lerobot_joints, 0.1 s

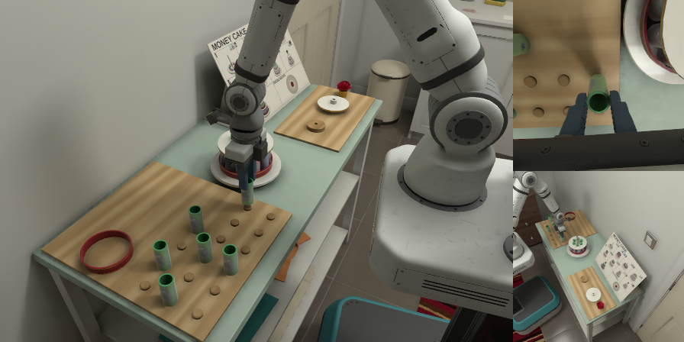R joints -1 32 129 0 18 10, 486 9 848, 0 0 -100, -15 -99 0, 27. Torso joints 530. Base. Camera 238 690 1447, 25 -75 -62, -95 -32 0
{"j1.pos": -1.2, "j2.pos": 32.2, "j3.pos": 128.8, "j4.pos": 0.0, "j5.pos": 17.8, "j6.pos": 9.7, "grip.pos": 25, "t1.pos": 530.0, "forward.pos": 0.0, "left.pos": 0.0, "turn_left.pos": 0.0}

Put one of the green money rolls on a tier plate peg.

{"j1.pos": 0.1, "j2.pos": 27.1, "j3.pos": 127.1, "j4.pos": 0.0, "j5.pos": 24.7, "j6.pos": 8.5, "grip.pos": 22, "t1.pos": 529.9, "forward.pos": 0.0, "left.pos": 0.0, "turn_left.pos": 0.0}
